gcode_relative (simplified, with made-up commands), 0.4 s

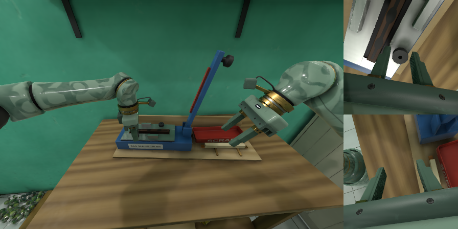R 458 -173 185, 2 58 -81, 100 -2 1, 55. L 547 161 91, 0 0 -100, -97 -26 0, 35. Base. Head 1 34. Camera 197 2 434, 83 2 -56, 2 -100 0

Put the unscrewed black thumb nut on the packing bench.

T2 G91 G1 X0.2 Y0.1 Z-0.1 A0.0 B0.0 C-47.6 S35.4
